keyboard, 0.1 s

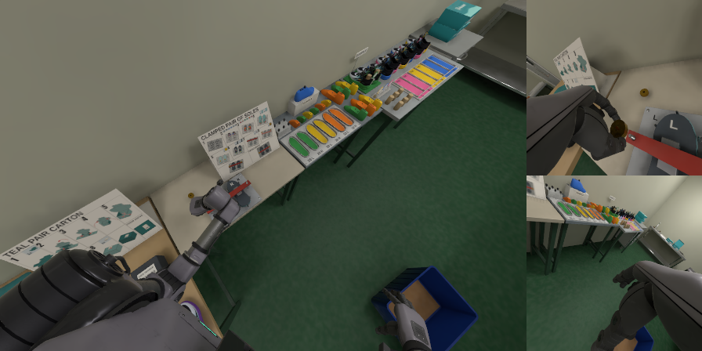R 388 698 -144, 0 100 0, 53 0 85, 96, tips 15 -12 123, 26 105 124, 5 106 125, -16 106 122, -40 102 103. L -275 809 229, 0 100 0, 100 0 -3, 14, tips 15 -26 124, 22 -66 125, 5 -45 63, -12 -43 55, -28 -41 51. Base. Head 32 64. Camera 949, 0 90 44, 100 0 0

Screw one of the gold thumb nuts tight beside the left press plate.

L> f1 x14
